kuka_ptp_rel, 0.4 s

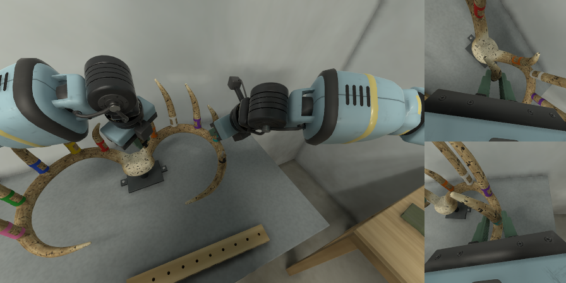R joints 122 30 -97 108 -120 53 -128, 577 -17 202, 54 42 -73, 61 -79 -1, 27. L joints 114 40 -78 113 -110 100 -51, 526 191 207, 32 13 -94, 83 -51 22, 18. Torso joints 394. Base. Head 0 46. Camera 199 0 539, 70 0 -72, 0 -100 0

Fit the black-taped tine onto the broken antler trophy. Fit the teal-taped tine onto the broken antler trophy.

R: PTP_REL {A1 0.49, A2 0.80, A3 0.22, A4 1.31, A5 0.26, A6 0.52, A7 0.30}
R: GRIP(41.3)
L: PTP_REL {A1 0.01, A2 0.00, A3 0.01, A4 0.07, A5 0.01, A6 0.03, A7 0.06}
L: GRIP(1.2)
